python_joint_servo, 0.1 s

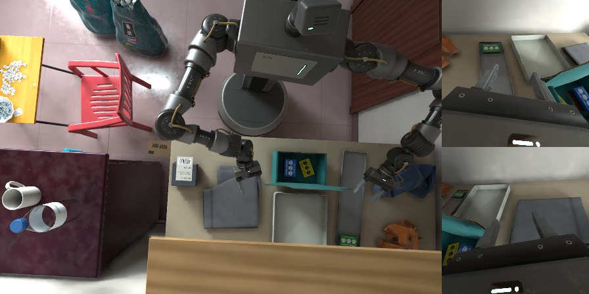R joints 96 19 -111 112 -33 -53 -45, 618 -12 174, 78 38 -50, 44 -90 0, 69. L joints 60 87 -75 112 -16 -8 -94, 562 481 172, 82 -27 -50, -31 -95 0, 69. Torso joints 706. Base. Camera 536 -162 1235, -7 -1 -100, -17 99 0
right.servo_j([1.671, 0.340, -1.930, 1.959, -0.579, -0.932, -0.778])
right.gripper.move(0.069)
left.servo_j([1.040, 1.527, -1.310, 1.958, -0.273, -0.143, -1.632])
left.gripper.move(0.069)
torso.move(0.706)
base.move(0.000, 0.000, 0.000)

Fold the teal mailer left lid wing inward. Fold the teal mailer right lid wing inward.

left.servo_j([1.046, 1.503, -1.301, 2.015, -0.294, -0.287, -1.568])
